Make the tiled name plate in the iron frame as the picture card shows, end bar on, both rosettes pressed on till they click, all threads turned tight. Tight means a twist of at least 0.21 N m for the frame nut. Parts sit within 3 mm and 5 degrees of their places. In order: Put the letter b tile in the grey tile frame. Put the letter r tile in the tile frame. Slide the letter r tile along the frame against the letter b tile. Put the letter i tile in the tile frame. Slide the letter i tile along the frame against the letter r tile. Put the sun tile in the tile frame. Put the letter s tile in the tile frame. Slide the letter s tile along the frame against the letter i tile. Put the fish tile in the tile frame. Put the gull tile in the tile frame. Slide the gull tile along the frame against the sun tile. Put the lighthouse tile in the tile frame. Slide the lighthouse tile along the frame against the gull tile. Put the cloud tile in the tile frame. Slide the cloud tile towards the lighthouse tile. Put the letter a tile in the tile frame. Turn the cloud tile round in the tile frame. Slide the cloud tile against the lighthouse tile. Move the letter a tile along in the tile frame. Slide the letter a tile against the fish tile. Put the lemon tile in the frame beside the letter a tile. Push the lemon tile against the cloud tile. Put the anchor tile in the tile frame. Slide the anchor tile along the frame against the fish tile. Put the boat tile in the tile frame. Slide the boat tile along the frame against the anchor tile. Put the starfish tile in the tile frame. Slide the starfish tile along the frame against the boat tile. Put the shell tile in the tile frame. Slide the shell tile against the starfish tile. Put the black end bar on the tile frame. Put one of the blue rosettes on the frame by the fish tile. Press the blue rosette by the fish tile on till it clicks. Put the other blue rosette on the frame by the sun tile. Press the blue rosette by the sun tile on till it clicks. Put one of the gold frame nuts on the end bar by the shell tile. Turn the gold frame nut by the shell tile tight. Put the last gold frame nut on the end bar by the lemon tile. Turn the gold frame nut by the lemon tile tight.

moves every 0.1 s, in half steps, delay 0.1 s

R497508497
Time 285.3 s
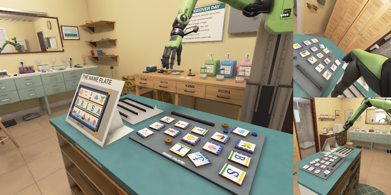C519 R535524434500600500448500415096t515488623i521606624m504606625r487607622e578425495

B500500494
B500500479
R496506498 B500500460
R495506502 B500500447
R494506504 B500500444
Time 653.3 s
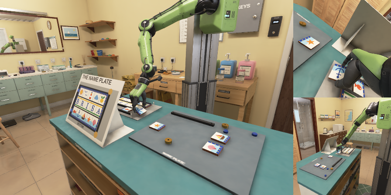C519 R488583440500600500434500425034t515513625i515579625m507545563r490543556e504478504

hold
hold
hold
Rt499509499
hold
R499500496
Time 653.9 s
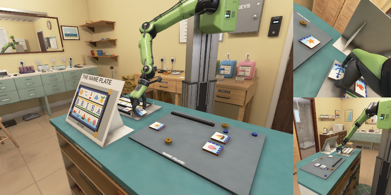C519 R488584440501600500434500425033t517513625i515579625m507545563r490543556e505480505

R498498494
hold
hold
hold
R499510498
R499518498498500499500
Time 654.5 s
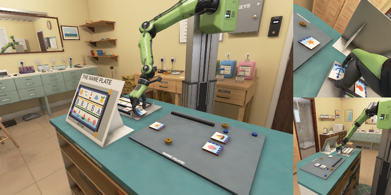C519 R488584439501600500434500425033t516513624i515579625m507545563r490543556e504479504

R498524501
R497524503
R496520501
R497518503
hold
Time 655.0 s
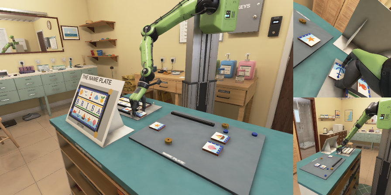C519 R488588440501600499434500425033t516513624i515579625m507545563r490543556e507485506

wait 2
Rt500507500i501493500
Rt500503500i500498500
Rt500499500i500501500
Rt500498500i500503500
Rt500497500i500504500
Rt500495500i500505500
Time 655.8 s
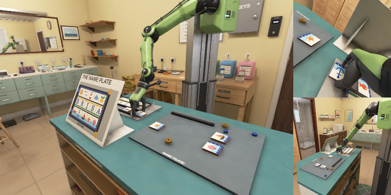C519 R487588440501600498434500425035t516512624i515579625m507545563r490543556e508486506

Rt499494500i500508500m500499505r500498504
Rt499494500i500508500m500498507r500497506
Rt499494500i500507500m500498508r500497507
Rt499495500i501505500m500500506r500499506
R498508501t499495500m500501504
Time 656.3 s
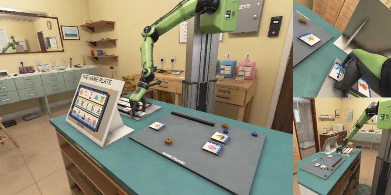C519 R488589440501600499434500425041t515509624i515587625m507543570r490540562e507486506

R499496498502498501500t499495500
R503484497502496501500i500501501r500501501
R511482495500494492500t500502500i500496500
R522488498494494479500t501509500i500491500m500500499r500501499
R534496496490498467500t501501500i499500500m500500501r500500501
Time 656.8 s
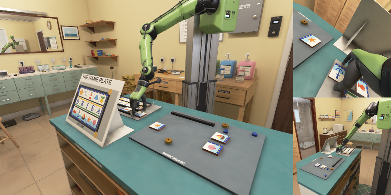C519 R488586440503600499436501423047t515504624i515589626m507544573r490540566e505481505

R541500492489506462500t500507500i500496500m500500499r500500499
R545502489488512460500t500499500i500502500m500500501r500500501
R543504490489516462500
R529516498490518467500t500497500
R514526506490520474500
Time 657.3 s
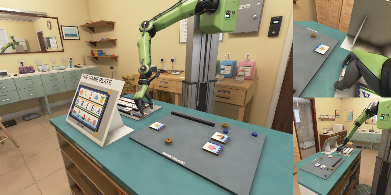C519 R500584438534593488434514426040t515509624i515585625m507544574r490541566e504478506

R499524511492512481500
R489514512494502487500
R481508512498496494500
R480506510
R480508510502496501500
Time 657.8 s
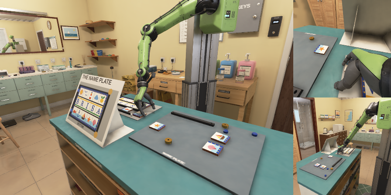C519 R501586441547586480431521430042t515508624i516585626m507544574r490541566e506483509

R486506508
R489508505502498501500i499501500
hold
hold
hold
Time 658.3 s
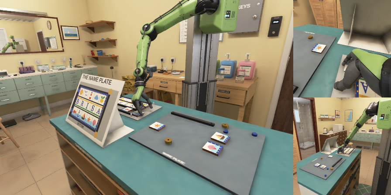C519 R498586444546587482433521429042t515507624i515585626m507544574r490541566e506482509

R487506506503498503500
R472506519506496505500
R455506532508496506500
R445506541508496506500
R440506545506498507500
R442506544506498505500
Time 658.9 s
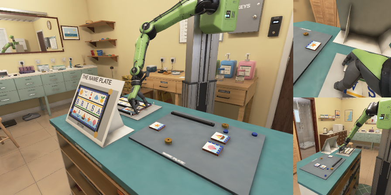C519 R490586450543589487434522428042t515507624i515586626m507544574r490541566e505479509

R454506534503500503500
R465500523502500501500
R479482506507498496500
R489468497510496491500
R499470488510492491500
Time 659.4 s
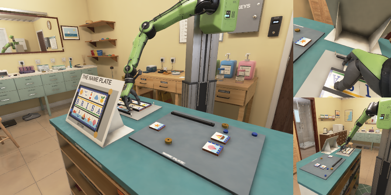C519 R479584459542590491434524429043t515507624i515586626m507544574r490541566e504477509

R506482484508486498500
R514494471503474510500
R521504456498460521500
R526508447496450530500
R528508446496444535500
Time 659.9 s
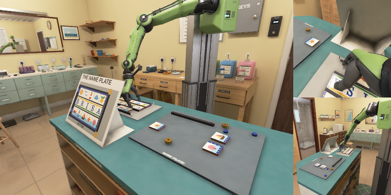C519 R482578454539592503447525419043t515507624i515586626m507544574r490541566e500469503

R530508452498442536500
R530510460499442538500
R532510468499442538500
R531510472501442537500
R531506470501444537500
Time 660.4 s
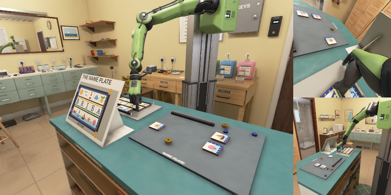C519 R488579443503599512489513401043t515507624i515586626m507544574r490541566e500467498

R528502469500450535500
R523500470500462527500
R514500477501474516500
R506504486500486508500
hold
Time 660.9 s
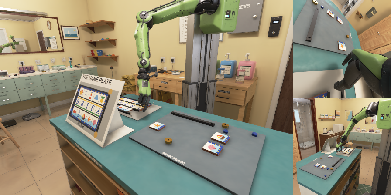C519 R494577437472596508523514404043t515507624i515586626m507544574r490541566e500467495

R501508496
hold
hold
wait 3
B500500507
B500500520
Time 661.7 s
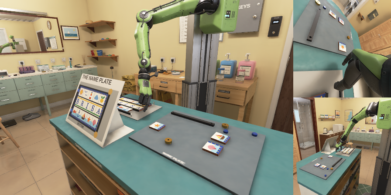C519 R494577437471595507525515404043t515507624i515586626m507544574r490541566e500467495

B500500537
R502508491 B500500551
R504508491 B500500561
R505508493500500500500 B500500569
B500500575
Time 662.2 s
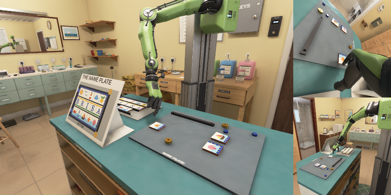C519 R508577421470595503538514409043t515507624i515586626m507544574r490541566e506467479

B500500578
R502506496 B500500576
B500500572
B500500563
R500508498 B500500554
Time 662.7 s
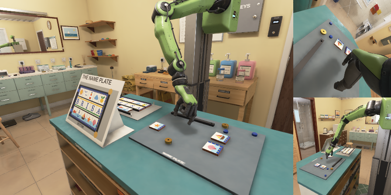C519 R541577395471595495561514422043t515507624i515586626m507544574r490541566e524467451

B500500541
B500500527
R499510498 B501500511
B510500502
B524500499
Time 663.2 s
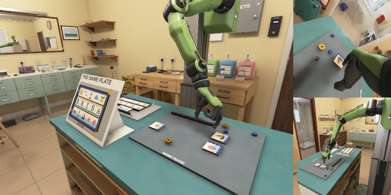C519 R560577387472595491571515431043t515507624i515586626m507544574r490541566e535467440

B534500500
B533500501
B522500501
hold
hold
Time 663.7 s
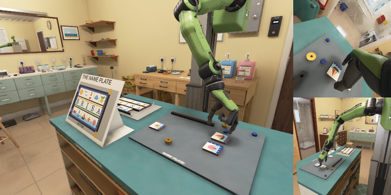C519 R571578377471595491571515431043t515507624i515586626m507544574r490541566e545467431

hold
hold
hold
hold
hold
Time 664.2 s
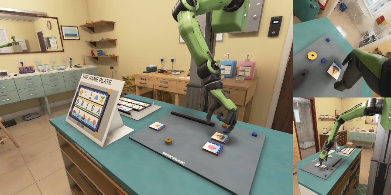C519 R569577378472596491571514431043t515507624i515586626m507544574r490541566e545467431

hold
hold
hold
hold
hold
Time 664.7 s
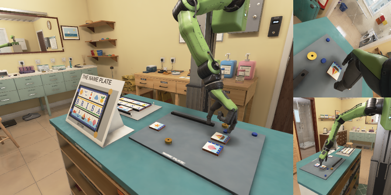C519 R569577378472596491571514431043t515507624i515586626m507544574r490541566e545467431

hold
hold
hold
R502520490497502489500
R504532485493502480500
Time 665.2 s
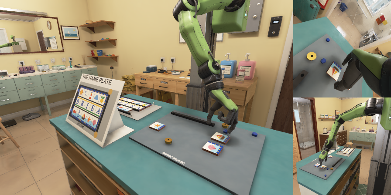C519 R569577378472596491571514431043t515507624i515586626m507544574r490541566e545467431

R507540489491502479500
R510540494491500487500
R509538496491500496500
R507534496491500504500
R505528497494500507500
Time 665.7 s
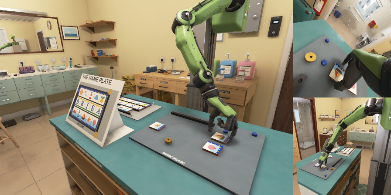C519 R571584377484597484571500430043t515507624i515586626m507544574r490541566e545481441

R503522497497500505500
R501514496
hold
R499508496500500500500t500503500i501497500
Rt500508500i501492500m500500497r500500498
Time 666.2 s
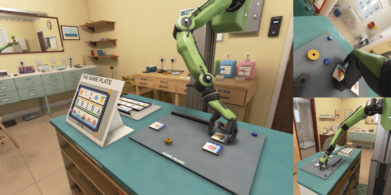C519 R571588377481596481571500430042t515508624i514586625m507544574r490541566e546485444

Rt500509500i501491500r500500497
Rm500500497
Rt501507500i501493500m500500497r500500497
Rt501507499i501492499m500500497r500500497
Rt501508499i501491499m500500497
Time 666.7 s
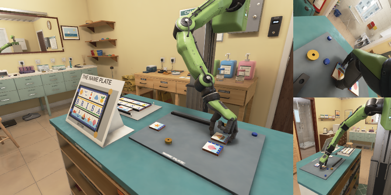C519 R572588376481596481571500430034t514513625i515581625m507544570r490541562e546486444

Rt501509499i501491499m500500497r500500497
Rm500500497
hold
Ri501491499m500500497r500501497
hold
R499498496504500501500
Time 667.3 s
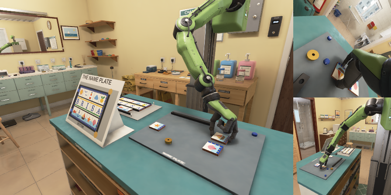C519 R572588376481596481571500430033t514514624i515580625m507544564r490541557e546486444

R497484495505500503500m500501499r500501499
R500472494507500504500
R503468495510502502500
R502476492510510501500
R496486491508522500500
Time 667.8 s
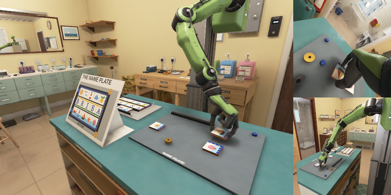C519 R571581376479597487570506429033t515514624i515580625m507545563r490543556e544477438

R481496493507538498500
R467500500507550498500
R461502507505556497500
R458502512503558497500
R453502513501560496500
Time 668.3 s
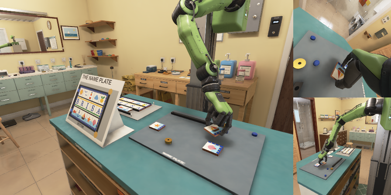C519 R564579377478598501538509408033t515514624i515580625m507545563r490543556e544470434

R451498514499560496500
R454496509495556497500
R462492503490548498500
R473492499492536500500
R484496500494522500500
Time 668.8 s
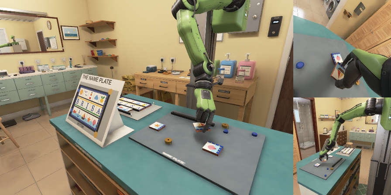C519 R552576380484599506491504401033t515514624i515580625m507545563r490543556e544465432

R494502499496510499500
R499504498500504500500
hold
R500506498
hold
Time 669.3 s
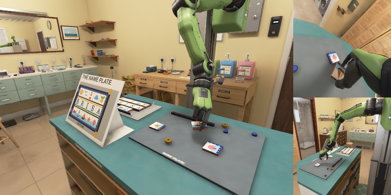C519 R551575380485599505484502401033t515514624i515579625m507545563r490543556e544463431

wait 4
R503510497500500500500
hold
hold
hold
B500500498
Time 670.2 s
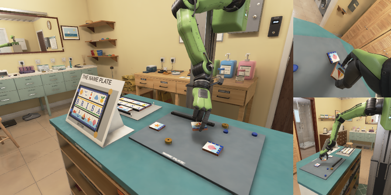C519 R551576380485599505484502401033t515514624i515579625m507545563r490543556e544464432

B500500489
B500500475
B500500460
R498506500 B500500447
B500500436
